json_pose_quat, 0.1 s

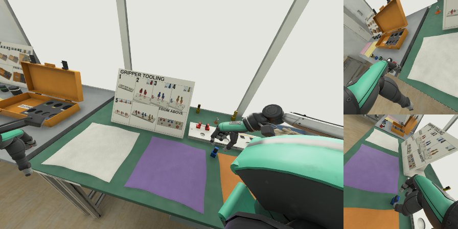R 233 -453 902, -5 17 -98, 96 29 0, 21, tips 15 21 125, 15 72 126, 7 44 74, -10 40 66, -21 39 60. L 568 119 914, 0 0 -100, -100 0 0, 96, tips 15 12 123, 21 -106 124, 4 -106 125, -13 -107 122, -28 -104 102. Base. Head -40 29. Camera 143 -59 1275, 58 -57 -58, -64 -76 11
{"right": {"position": [0.233, -0.453, 0.902], "rotation": [0.071, -0.595, -0.799, -0.052], "gripper": 0.021, "thumb": [0.015, 0.021, 0.125], "index": [0.015, 0.072, 0.126], "middle": [0.007, 0.044, 0.074], "ring": [-0.010, 0.040, 0.066], "little": [-0.021, 0.039, 0.060]}, "left": {"position": [0.568, 0.119, 0.914], "rotation": [0.000, 0.707, -0.707, 0.000], "gripper": 0.096, "thumb": [0.015, 0.012, 0.123], "index": [0.021, -0.106, 0.124], "middle": [0.004, -0.106, 0.125], "ring": [-0.013, -0.107, 0.122], "little": [-0.028, -0.104, 0.102]}, "base": [0.000, 0.000, 0.000], "head": [-0.701, 0.498]}

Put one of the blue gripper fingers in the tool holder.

{"right": {"position": [0.238, -0.455, 0.894], "rotation": [0.071, -0.599, -0.796, -0.048], "gripper": 0.022, "middle": [0.006, 0.044, 0.074], "ring": [-0.010, 0.040, 0.065]}}
